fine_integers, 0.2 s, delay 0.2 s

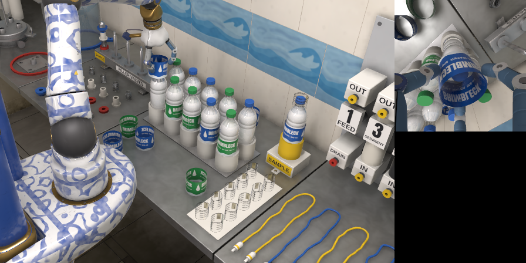R 522 237 252, 15 6 -99, 92 35 17, 66, tips 0 -40 146, 36 21 146, -37 21 146. Base. Camera -342 -814 1027, 56 55 -62, 72 -69 4
52220,23713,25159,17225,25069,2135,6647,0,-3993,14639,3595,2127,14646,-3660,2061,14628,0,0,0

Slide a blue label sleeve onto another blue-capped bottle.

52198,23644,22827,16979,24704,3032,5177,0,-3860,14654,3337,2041,14632,-3366,1964,14644,-1,-24,-1
